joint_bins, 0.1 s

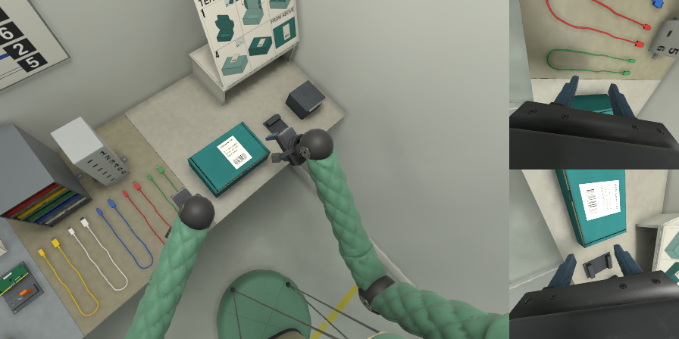R joints 1 5 -7 119 10 -92 82, 664 -181 184, 44 15 -88, 84 29 47, 70. L joints 8 26 -36 117 5 -93 -31, 614 158 112, 38 13 -91, 87 28 41, 56. Torso joints 945. Base. Camera 411 127 956, 25 -25 -93, -40 -91 14

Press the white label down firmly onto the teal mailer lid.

done
